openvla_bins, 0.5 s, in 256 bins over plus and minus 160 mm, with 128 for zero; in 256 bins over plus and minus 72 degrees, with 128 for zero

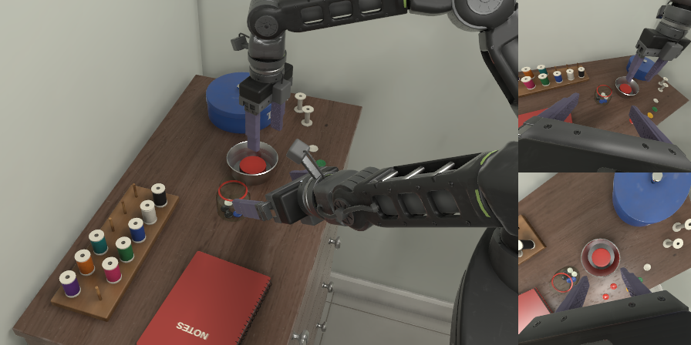R 13 -78 1117, -1 72 69, 58 -56 59, 70. L 17 33 947, -46 0 89, 82 -39 42, 110. Camera 833, 1 -72 -69

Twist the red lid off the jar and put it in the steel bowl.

149 121 109 128 128 128 255 128 128 128 128 128 128 254
